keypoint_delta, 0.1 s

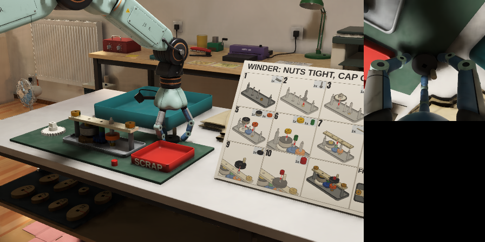R -38 438 1195, -2 100 0, 54 1 84, 62, tips 0 -40 147, 34 19 147, -32 19 146. Base. Camera 460, 0 31 95, 100 1 0

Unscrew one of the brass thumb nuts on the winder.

R500501500497499494504499506t500499500i501501500m493504501
